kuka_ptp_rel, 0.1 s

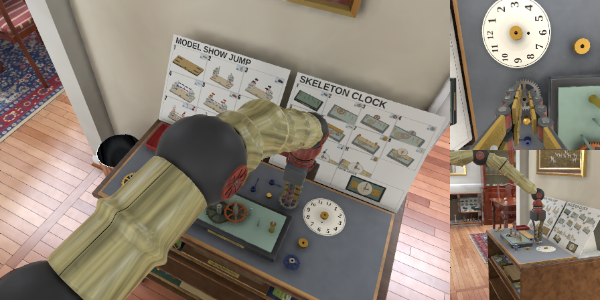R joints 13 48 24 57 0 50 78, 757 -170 58, 1 0 -100, -100 2 -1, 11. Torso joints 259. Base. Camera 200 -225 895, 58 27 -77, 44 -90 1

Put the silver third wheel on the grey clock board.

GRIP(7.4)
